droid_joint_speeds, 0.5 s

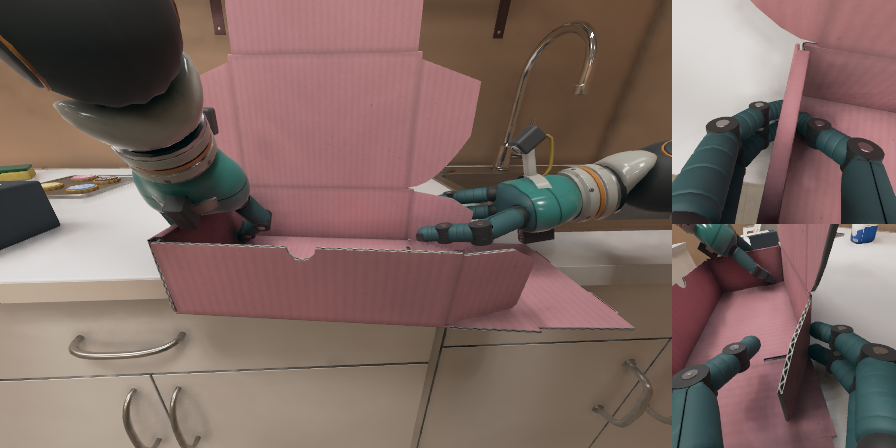R joints 28 41 -10 96 -72 66 -149, 475 -130 949, 18 94 -29, 97 -21 -8, 44, tips 0 -31 146, 12 31 147, -12 30 147. L joints 122 41 -126 122 -131 58 36, 492 120 933, 64 9 -76, 5 -100 -7, 3, tips 0 17 144, 12 -3 145, -12 -4 147. Torso joints 482. Base. Head -3 24. Camera 200 -5 1072, 91 -4 -40, -5 -100 0

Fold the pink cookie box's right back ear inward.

[0.02, -0.12, -0.22, 0.26, -0.55, -0.52, 0.55, 1.00, 0.000, 0.041, -0.020, 0.000, -0.027, -0.012, 0.000, -0.028, -0.011, 0.00, 0.00, 0.00, 0.00, 0.00, 0.00, 0.00, 1.00, 0.000, 0.000, 0.000, 0.000, 0.000, 0.003, 0.000, 0.003, -0.002, 0.000, 0.000, 0.000, 0.000, 0.00, 0.00]
